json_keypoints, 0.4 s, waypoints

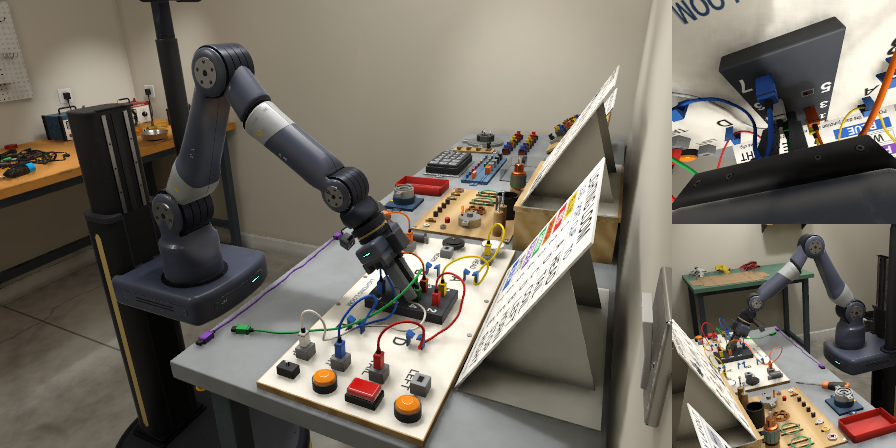R 642 -26 51, 57 0 -82, 0 100 0, 14. Base. Camera 924 -781 511, -46 81 -37, 88 48 -6
{"arm": {"points": [573.4, -25.8, 149.8, 642.0, -42.9, 51.4, 642.2, -8.5, 51.5]}, "base": [0.0, 0.0, 0.000]}

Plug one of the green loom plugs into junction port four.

{"arm": {"points": [570.8, -26.8, 152.9, 639.5, -50.3, 54.3, 639.7, -1.6, 54.9]}, "base": [-0.2, 0.0, 0.000]}
